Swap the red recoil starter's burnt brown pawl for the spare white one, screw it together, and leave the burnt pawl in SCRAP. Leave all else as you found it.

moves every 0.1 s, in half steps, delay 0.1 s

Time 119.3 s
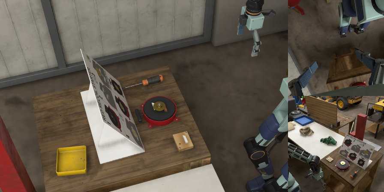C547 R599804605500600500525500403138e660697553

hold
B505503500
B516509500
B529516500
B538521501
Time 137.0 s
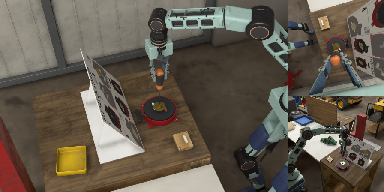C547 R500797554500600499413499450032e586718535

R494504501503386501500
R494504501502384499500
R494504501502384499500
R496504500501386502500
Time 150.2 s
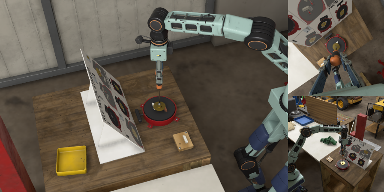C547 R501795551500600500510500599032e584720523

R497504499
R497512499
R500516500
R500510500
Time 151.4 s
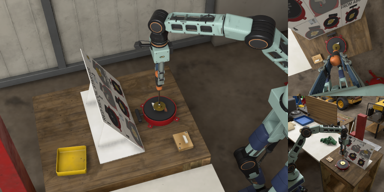C547 R501797552500600501454499589032e585719525

R500506504500384500500
R499504505499386498500
R499504505499384498500
R499504505500384500500
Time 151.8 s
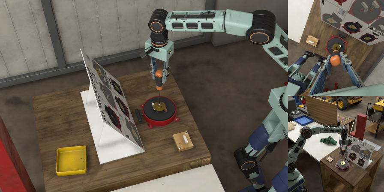C547 R500797552500600500406500533032e585718530

R499504505500386500500
R496504505500388500500
R496504505500386500500
R497504502500384500500
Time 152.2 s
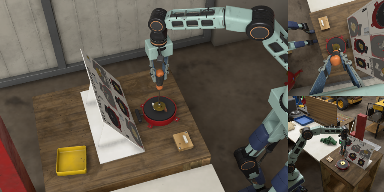C547 R500797553500600500413500450032e586718535

R497504502500386500500
R496504500500388500500
R496504500500386500500
R496504500500384500500
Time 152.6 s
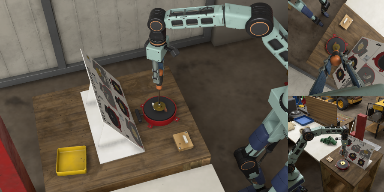C547 R499797553500600500493500400032e586718539

R497504499500386500500
R497504499501388502500
R499504498501386502500
R499504498500386500500
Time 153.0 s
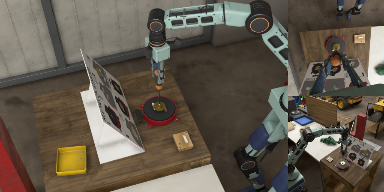C547 R499797552500600500563500422032e586718543

R499504498500386500500
R500504500500386500500e503502526
R502504499500386500500
R503504501500386500500
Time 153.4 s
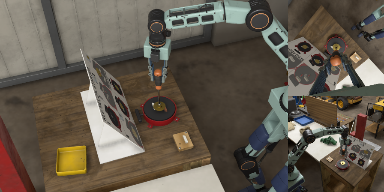C547 R499796551500600500600500507032e586718547

R503504501500384500500
R503504501500384500500
R503504501500386500500
R504504502500386500500
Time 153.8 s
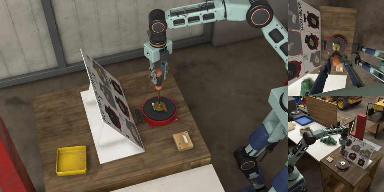C547 R500796551500600500568500573032e587719552

R502504503500394500500
R502502503500410500500
R502494503500446500500
R501484502500486500500
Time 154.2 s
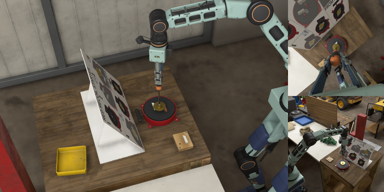C547 R500796551500600499512501599032e588719555

R498484501502534499500
R496492498502572499500
R496500498500592500500
R497498499501604502500
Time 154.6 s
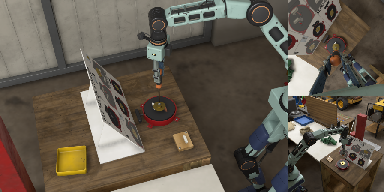C547 R500794551501600500554500584032e587719552

R498498501501610502500
R497500499500608500500
R496500500500608500500
R497500502500608500500
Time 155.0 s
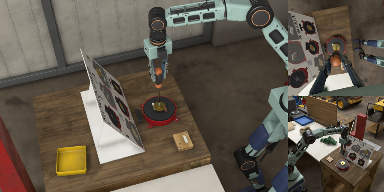C547 R499794551500600500599500517032e587718548

R498500504500610500500
R498500504500610500500
R499500503500608500500
R500500504500608500500
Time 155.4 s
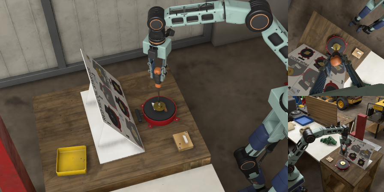C547 R498794552500600500579500438032e586718544

R502498503500610500500
R501498502500610500500
R501500502502608499500
R504500502502610499500
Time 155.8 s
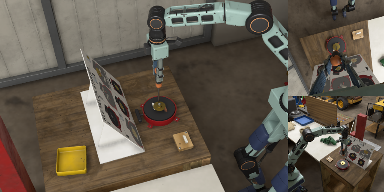C547 R499794553500600500507500400032e586718540

R504500502500610500500
R504500502500610500500
R504500500500608500500
R503500498500608500500
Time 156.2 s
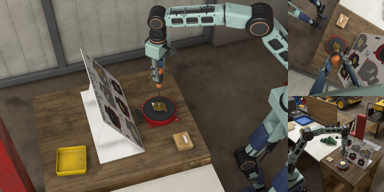C547 R500794553500600500431500428032e586717537

R503498498500608500500
R503500498500604500500
R502500499502588499500
R502500499502564499500
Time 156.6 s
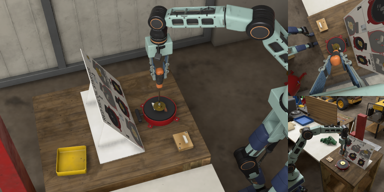C547 R500794553500600500400500495032e586718533

R502500499500534500500
R501500502
hold
hold
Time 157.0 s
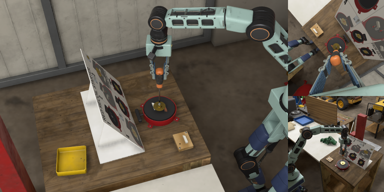C547 R500794553500600500401500510032e586718532

hold
R499502498
R499506498
R499512498
R500514500
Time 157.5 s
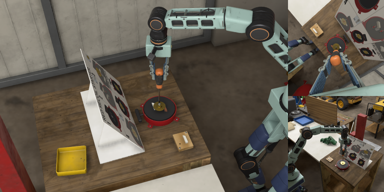C547 R500796553500600500400500510032e586718532

R500510500
hold
hold
R498504501500462500500
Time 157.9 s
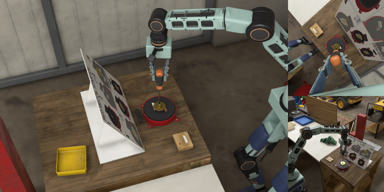C547 R500796553500600500400500506032e586718532

R498504501500422500500
R498504504500400500500
R497504502500388500500
R497504502500386500500
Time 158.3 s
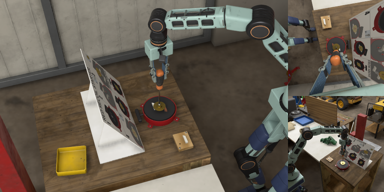C547 R500796553500600500417500444032e586718535

R497504502500384500500
R497504502500382500500
R497504502500382500500
R498504501500382500500
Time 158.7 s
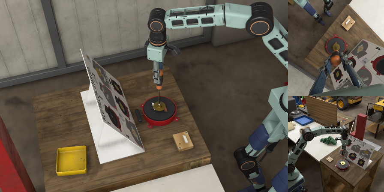C547 R499796553500600500490500400032e586718540

R497504499500384500500
R497504499500394500500
R498504501500410500500
R500504500500446500500
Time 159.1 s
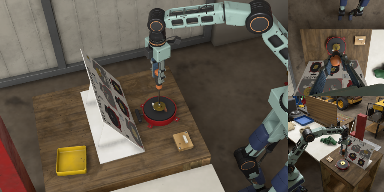C547 R499796552500600499564499423032e586718543

R500504500501482502500
hold
hold
R499490503
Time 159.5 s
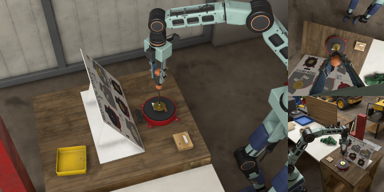C547 R499796552500600500570500429032e586718544

R501476506499502503500
R509474527493518520500
R520486551485534539500
R527504570475540552500
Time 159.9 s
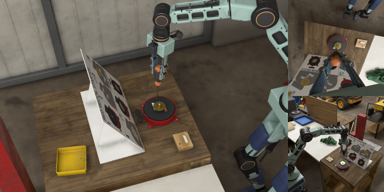C547 R502793560479598494556507418032e598710546

R527520577469540558500
R521534571472530551500
R517542564475522545500
R510546557478516541500
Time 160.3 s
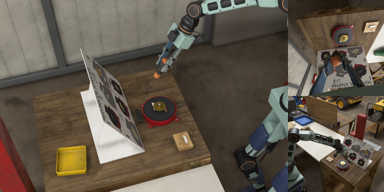C547 R506799573446583484537506407032e616703551

R504554555479512540500e517514576
R502556552483508538500
R499560549483506538500
R495566547484504540500
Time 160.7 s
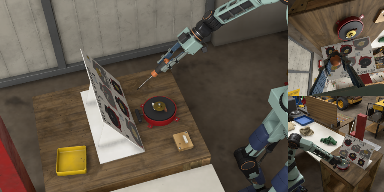C547 R507812584424561479529502404032e618709571

R492574549485504541500
R485580550486504543500
R482584548487502542500
R478588545487502542500
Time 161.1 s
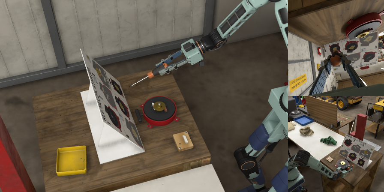C547 R504829594409533475527501404032e614732600

R477586539488502539500e436644565
R480586533490500534500e403624517
R481574518494500525500e412600496
R491550508e447562492
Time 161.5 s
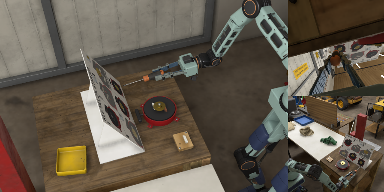C547 R500847601404507473527500404032e599760608

R498530501499502503520e473528493
R501510497500500500500
hold
R500500500
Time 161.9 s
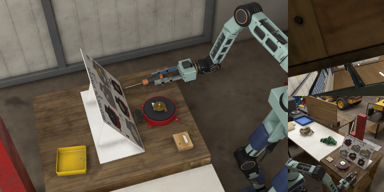C547 R500851601404506474526500403051e595764607

hold
hold
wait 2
R503488501503500489500
R505472501506500478500
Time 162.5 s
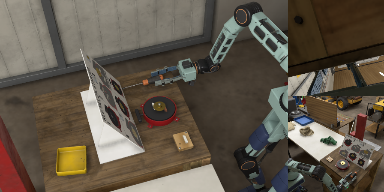C547 R500850602404509474526500403052e595761606

R510452497510500466500
R511442491512500453484
R509450467512502445500
R501466439511504440500
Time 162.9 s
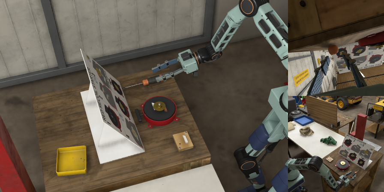C547 R502840601410536476525500403046e597733590

R496480426511506443500
R496486421510506446500
R497490428508506451500
R497490439508506458500e481468395
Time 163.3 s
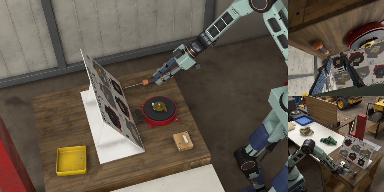C547 R502836585431571483521497402036e597716567

R497490444507506461500
R498492441506506459500
R500492440506506459500
R500490437507508457500
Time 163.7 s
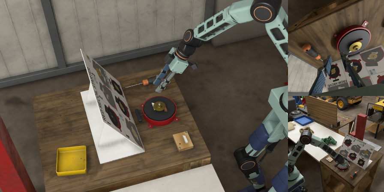C547 R501833572454588490515497401036e591714544

R500490433508508451500
R500488424510508446500
R500490433511508452500
R502494452508506465500
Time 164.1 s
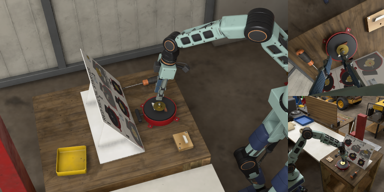C547 R499830557487599498509499400036e581723526

R504498475502502480500
R501502490499500491500
hold
hold
